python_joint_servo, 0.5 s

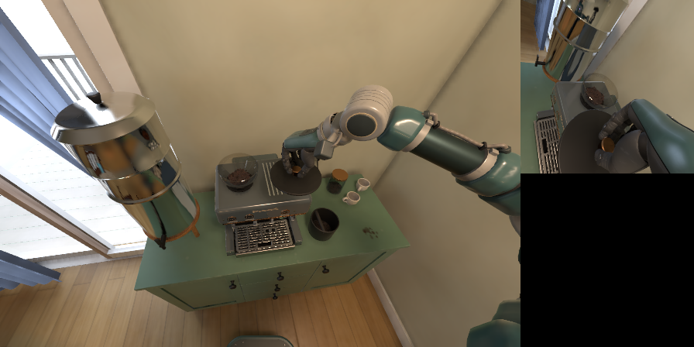R joints 83 58 -71 119 85 -67 12, 486 -92 1238, -1 0 -100, 64 77 -1, 14, tips 15 29 124, 21 57 126, 4 60 126, -13 52 122, -27 54 109. Torso joints 882. Base. Head 0 47. Camera 137 -3 1603, 68 0 -73, 0 -100 0
arm.servo_j([1.445, 1.004, -1.246, 2.077, 1.490, -1.169, 0.207])
arm.gripper.move(0.014)
arm.move_thumb(0.015, 0.029, 0.124)
arm.move_index(0.021, 0.057, 0.126)
arm.move_middle(0.004, 0.060, 0.126)
arm.move_ring(-0.013, 0.052, 0.122)
arm.move_little(-0.027, 0.054, 0.109)
torso.move(0.882)
base.move(0.000, 0.000, 0.000)
head.move(0.002, 0.820)

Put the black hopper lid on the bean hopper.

arm.servo_j([1.444, 1.010, -1.244, 2.080, 1.493, -1.166, 0.204])
arm.gripper.move(0.000)
arm.move_thumb(0.015, 0.041, 0.121)
arm.move_index(0.021, 0.053, 0.124)
arm.move_middle(0.004, 0.050, 0.121)
arm.move_ring(-0.013, 0.053, 0.122)
base.move(0.049, 0.069, 0.120)
